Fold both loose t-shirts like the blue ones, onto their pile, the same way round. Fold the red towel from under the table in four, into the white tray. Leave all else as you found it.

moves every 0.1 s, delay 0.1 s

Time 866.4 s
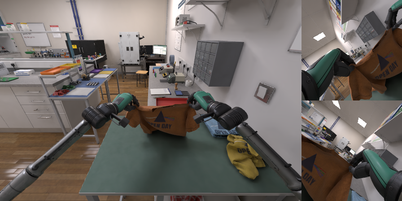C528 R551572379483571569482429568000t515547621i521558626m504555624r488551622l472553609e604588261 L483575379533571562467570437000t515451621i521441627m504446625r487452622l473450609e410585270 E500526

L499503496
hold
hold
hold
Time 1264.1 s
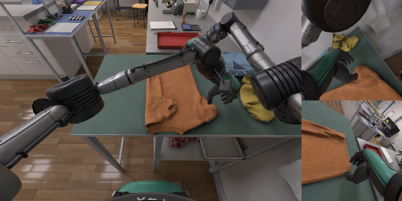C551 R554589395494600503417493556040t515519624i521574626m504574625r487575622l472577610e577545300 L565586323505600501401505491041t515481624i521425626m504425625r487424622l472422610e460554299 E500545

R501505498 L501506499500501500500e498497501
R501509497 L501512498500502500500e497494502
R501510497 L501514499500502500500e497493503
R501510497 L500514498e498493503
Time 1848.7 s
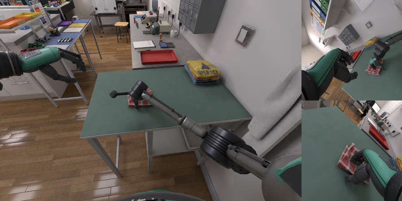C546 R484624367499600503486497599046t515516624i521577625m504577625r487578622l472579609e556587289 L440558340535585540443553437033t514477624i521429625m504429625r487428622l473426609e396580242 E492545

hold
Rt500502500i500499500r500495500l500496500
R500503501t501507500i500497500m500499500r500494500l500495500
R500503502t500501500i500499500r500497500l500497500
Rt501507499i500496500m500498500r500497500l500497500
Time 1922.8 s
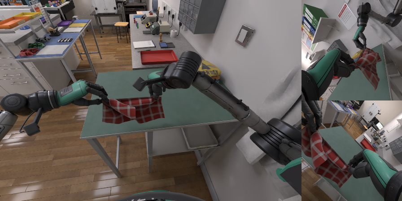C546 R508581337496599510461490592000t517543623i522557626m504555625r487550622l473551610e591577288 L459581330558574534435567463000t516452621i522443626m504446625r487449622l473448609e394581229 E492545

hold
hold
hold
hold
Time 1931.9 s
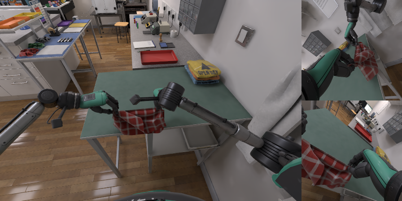C546 R513600338500599511494489599000t517543623i522557626m504555625r487549622l473551610e592583282 L464600332541590516416544468000t516452621i522443626m504445625r487449622l473448609e393577242 E492545

R510479485503507500500 L509479485500498498500
R510479485504507500500 L509478486500498498500
R510480486504506500500 L509480487
R506488492e501497504 L506488491500499499500
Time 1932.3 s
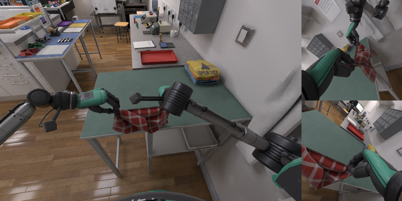C546 R517592333500599516504484599000t517543623i522557626m504555625r487550622l473551610e592583281 L468592326543589518418546466000t516452621i522443626m504445625r487449622l473448609e391575238 E492545

R502496498500501499500e500497504
hold
L499499501
hold
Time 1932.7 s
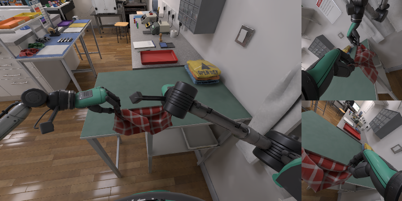C546 R518588331501598517507483598000t517543623i522557626m504555625r487550622l473551610e592582282 L470589324543588519419547466000t516452621i522443626m504445625r487449622l473448609e390574237 E492545

hold
hold
hold
hold
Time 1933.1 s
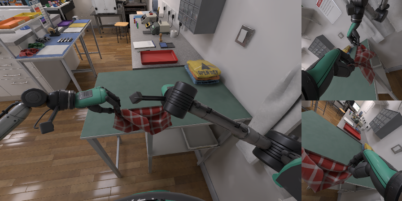C546 R518589331501599517506483598000t517543623i522557626m504555625r487550622l473551610e592582283 L470589324543588518419547466000t516452621i522443626m504445625r487449622l473448609e390574237 E492545

hold
hold
hold
hold
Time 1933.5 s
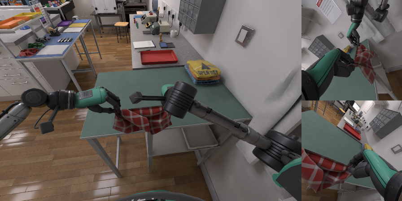C546 R518589331501599517506483598000t517543623i522557626m504555625r487550622l473551610e592582282 L470589324543588518419547466000t516452621i522443626m504445625r487449622l473448609e390574237 E492545

hold
hold
hold
hold
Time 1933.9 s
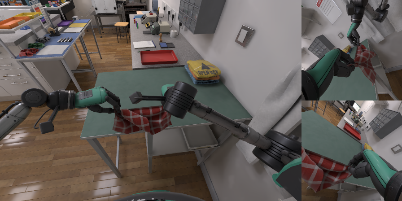C546 R518589331501599517506483598000t517543623i522557626m504555625r487550622l473551610e592582282 L470589324543588518419547466000t516452621i522443626m504445625r487449622l473448609e390574237 E492545

hold
hold
hold
hold
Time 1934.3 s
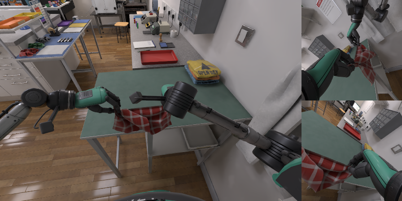C546 R518589331501599517506483598000t517543623i522557626m504555625r487550622l473551610e592582282 L470589324543588518419547466000t516452621i522443626m504445625r487449622l473448609e390574237 E492545

hold
R501501499 L499501499
R501506495500498500500 L500506496
R501511491500496500500 L501511492
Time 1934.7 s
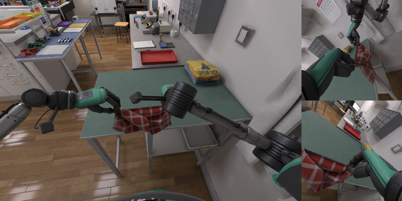C546 R518589330501599517506483598000t517543623i522557626m504555625r487550622l473551610e592582282 L469589324543588518419547466000t516452621i522443626m504445625r487449622l473448609e390574237 E492545

R501513489500496500500 L501513490
R501514490500496500500 L500513490
R498515495500496500500 L498515495
R496517501500496500500 L495517501
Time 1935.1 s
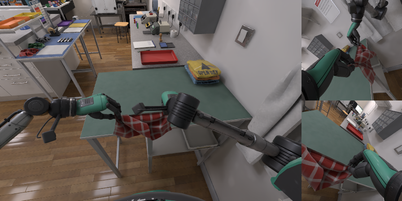C546 R519594327500599517501483599000t517543623i522557626m504555625r487549622l473551610e597582278 L470594320543588518419547466000t516452621i522443626m504445625r487449622l473448609e389574233 E492545

R494518504500496500500 L494517504500500500500
R494517505500497500500 L493516505
R492516507499498500500 L491516507
R489515510497498500500 L489515510
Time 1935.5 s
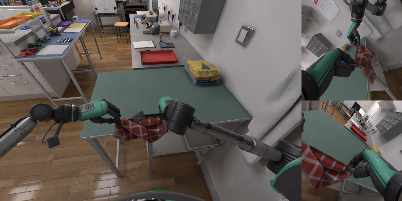C546 R516603328500599517495483598000t517543623i522557626m504555625r487550622l473551610e597584275 L467603322543588519419547466000t516452621i522443626m504445625r487449622l473448609e391577232 E492545

R488514512497498500500 L489514511
R489514513497498500500 L488514512
R489515513497499500500 L488515512
R488514513497499500500e489502508 L489515512
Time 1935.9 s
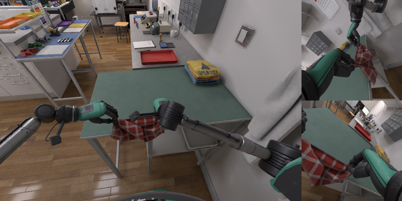C546 R512608332500599513492487599000t517543623i522557626m504555625r487550622l473551610e594585277 L463608326543588518419547466000t516452621i522443626m504445625r487449622l473448609e393579233 E492545

R489513512497498500500 L489513512
R490511512497498500500 L490510512
R490510513498498500500 L490510512
R490510513497498500500 L490510512
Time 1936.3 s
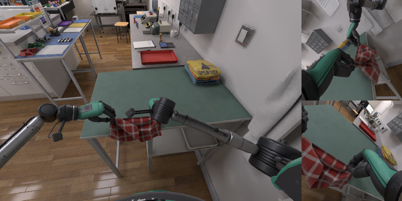C546 R507614337500600508490492599000t517543623i522557626m504555625r487550622l473551610e589586280 L458614331543588518419547466000t516452621i522443626m504445625r487449622l473448609e396581237 E492545

R490510513497498500500 L490509512
R490510513498498500500 L490509512
R491510512498498500500 L489508512
R491508512498499500500 L490507511
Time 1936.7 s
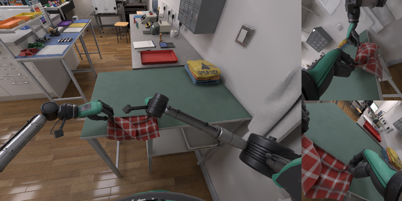C546 R502619343500600504487496599000t517543623i522557626m504555625r487550622l473551610e583587283 L453619337543588518419547466000t516452621i522443626m504445625r487449622l473448609e399583241 E492545

R490507511498500500500 L490506511
R491507510498500500500 L491506510
R495504506 L495504506
L498501502
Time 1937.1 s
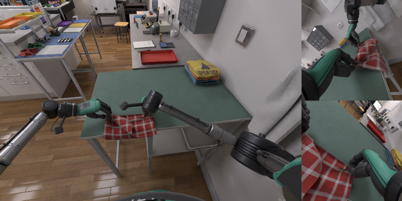C546 R498623348500600500486500599000t517543623i522557626m504555625r487550622l473551610e578587285 L449622341544588518419547466000t516452621i522443626m504445625r487449622l473448609e401584245 E492545

L500499500
hold
R500500500
hold
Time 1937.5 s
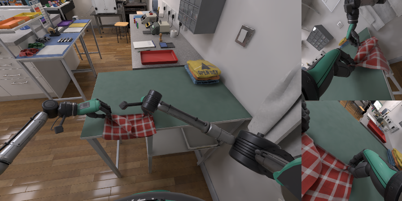C546 R498623348500600500486500599000t517543623i522557626m504555625r487550622l473551610e577587286 L449622342543588519419547466000t516452621i522443626m504445625r487449622l473448609e401584246 E492545

hold
hold
hold
hold
